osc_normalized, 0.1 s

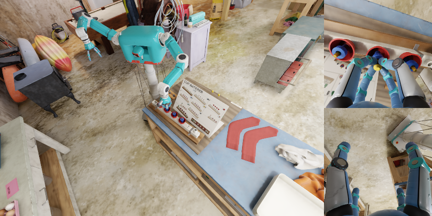R 310 -375 1236, 1 1 -100, 1 100 1, 126, tips 0 -73 123, 72 0 123, 0 72 123, -72 0 123. L 560 405 972, 1 0 -100, 50 -86 1, 11, tips 0 11 123, 12 0 123, 0 -14 123, -13 0 123. Base. Camera 1203 718 1849, -55 -31 -78, -33 94 -14

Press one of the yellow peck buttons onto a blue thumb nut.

[0.000, 0.000, 0.000, 0.000, 0.000, 0.000, -1.00, 0.000, 0.000, 0.000, 0.000, 0.000, 0.000, 0.000, 0.000, 0.000, 0.000, 0.000, 0.000, 0.002, -0.001, -0.016, 0.000, 0.000, 0.000, 1.00, 0.000, 0.000, 0.000, 0.000, 0.000, 0.000, 0.000, 0.000, 0.000, 0.000, 0.000, 0.000, 0.000, 0.000, 0.000]
